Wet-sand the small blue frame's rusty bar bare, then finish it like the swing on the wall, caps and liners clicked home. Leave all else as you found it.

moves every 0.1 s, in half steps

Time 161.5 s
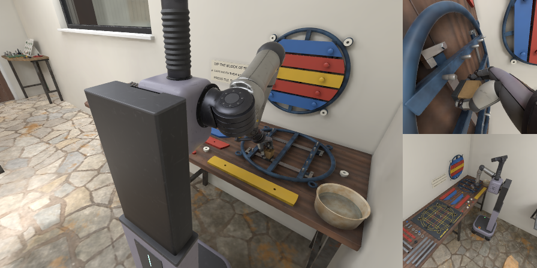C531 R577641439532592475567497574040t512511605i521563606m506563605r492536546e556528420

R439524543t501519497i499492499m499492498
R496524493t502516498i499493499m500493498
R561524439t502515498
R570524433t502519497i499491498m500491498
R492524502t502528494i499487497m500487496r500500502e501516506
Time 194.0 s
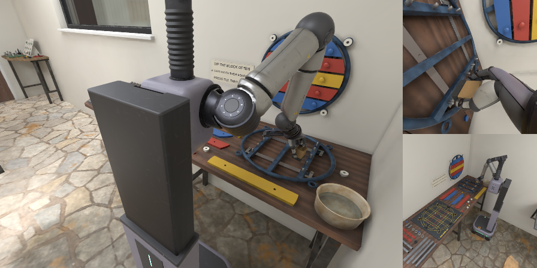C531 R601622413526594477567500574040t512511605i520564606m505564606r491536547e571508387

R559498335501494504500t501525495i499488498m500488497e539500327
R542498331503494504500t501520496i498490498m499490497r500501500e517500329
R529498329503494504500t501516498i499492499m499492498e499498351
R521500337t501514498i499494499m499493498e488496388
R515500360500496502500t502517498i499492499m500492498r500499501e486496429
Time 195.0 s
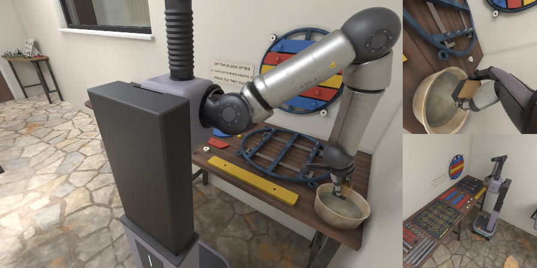C531 R613622367524595480563500577040t512512605i521563606m506564606r491536548e573507350

Rt504536489i497482495m499482494r500501499
Rt503529493i498485497m499485496
R498508502t502521496i499490498m499490497e507508507
R500532502t502517498i499492499m500491498e528528519
R498560502t502514498i499493499m500493498e545554520
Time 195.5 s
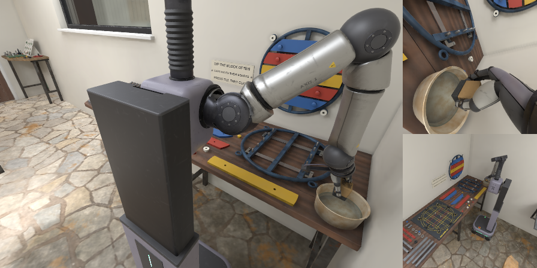C531 R613623367524595480563500577041t512511605i520564606m505564606r491537547e574508351

R500584500t502514498r500500501e555576509
R498588500t502520497i499491499m499491498r500499501e550584496
R498570498t502529493i498486497m499486496e536568489
R498536498t504541486i498479494m499480493e519538492
R498488500t505545483i498477493m499478491e496492501
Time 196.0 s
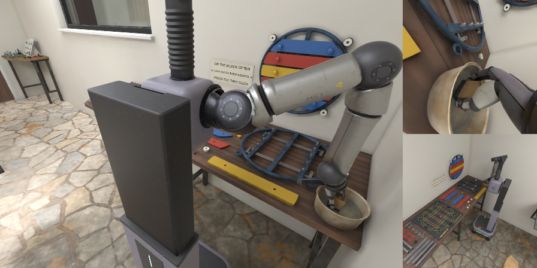C531 R613637366524595480564501577040t512511605i520564606m505564606r491536548e583521352

R498448502t505543484i498478494m499479492e475454509
R496422503t504541486i497479495m500480493r500501499e462430522
R497416507t503535489i498482495m500483494e456426537
R499424525t502528493i498486497m500487496e459432551
R500442553500502498500t502522496i499489498m500489497e468450565
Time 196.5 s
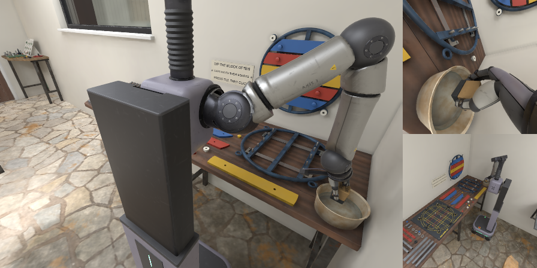C531 R613625367524595480563500577040t512511605i521563606m505564606r491537547e576510357

R501462596497504496500t502518497i499492499m500491498e478470594
R498482633497506495500t501515498i499493499m500493498
R487494662495506495500t501514498
R471500675495508495500t501518498i499491499m499492498r500499501
R450502677495508495500t502528494i499487497m499487496
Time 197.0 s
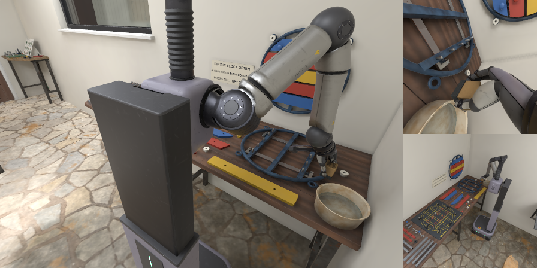C531 R613620392526594477566500575041t512510605i520564606m505564606r491536547e571506382

R430506669496508493500t504539488i498481495m499482494
R423520648497506495500t505544484i498478494m500479492
R428540618497506495500t504543484i498479494
R448568578t504541486i498480495m499480493r500501499
R468588543t504536489i497482496m498482494
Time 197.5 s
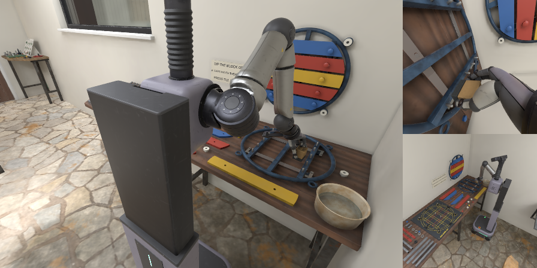C531 R600625419529592473570499572040t512511605i521563606m506564606r491536547e554513412

R485588519t503529493i498486497m499486496
R495578505t503523496i498489498m500489497
R501566496t502519497i499491498m500491498
R489556504t502515498i499493499m499493498
R445542541t501515498e479538529
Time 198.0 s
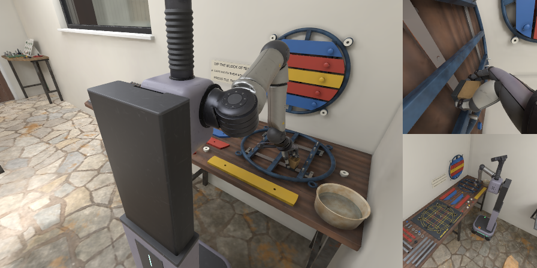C531 R599640421529592473570499571041t513510605i520564606m505564606r491537547e557527419

R418528561t501519497i499491499m500492498r500499501
R453528532t502529493i499486497m500487496r500499502
R515528483t505541486i498480494m500480493
R573528437t506547481i497476493m500477491r499500500
R576528432t506546482i497478493
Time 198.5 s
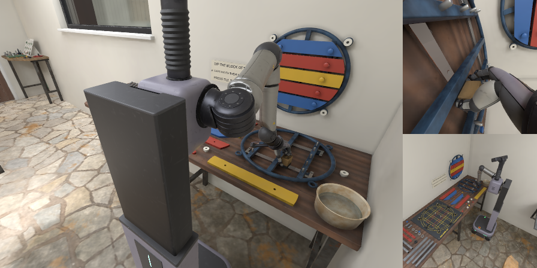C531 R594641426532591474569496572040t511511605i520563605m506563605r492535548e556529420

R496526499t505544484i498479494m499479493r500501500
R425528554t504539487i498482495m498482494r500501499
R439528541t504531492i498486497m498486496
R496526493t504524495i499489498m499489497
R561526439t504520497i500491499m500491498
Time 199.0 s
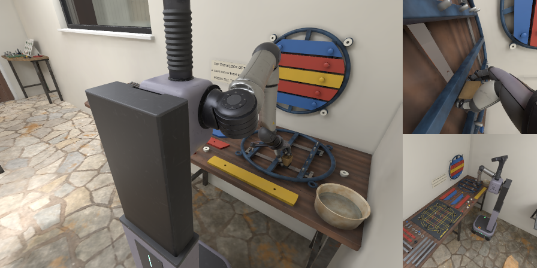C531 R593641427532591474570496571040t510510605i520563606m505563606r492537547e553529422

R570526433t503517498i500493499m500493498
R493526497t501515498i499494499
R423526552t501519498i499493499r500500501e437516543
R439526541t502528495i498488498m500489497r500499502e461514530
R496526493t505540488i498481495m499482494
